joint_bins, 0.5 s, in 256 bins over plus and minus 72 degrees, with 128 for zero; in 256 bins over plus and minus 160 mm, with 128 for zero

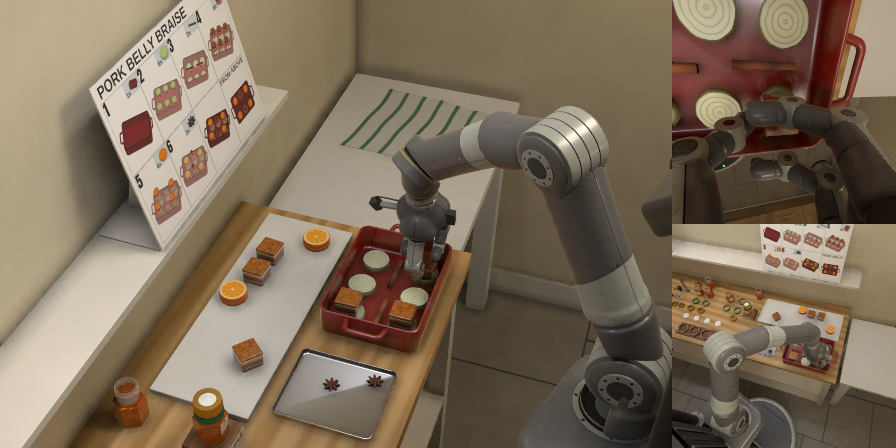R joints -12 20 -27 113 -17 49 49, 552 -155 80, 8 -23 -97, 32 -92 24, 58, tips 0 -43 176, 30 -21 141, 0 38 178, -30 -21 141. Torso joints 676. Base. Camera -219 1076 1376, 48 -59 -65, -78 -62 -1

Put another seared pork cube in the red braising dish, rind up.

132 132 142 112 129 134 91 97 128 128 128 128 128 128 128 128 128 128 128 128 128 128 128 128
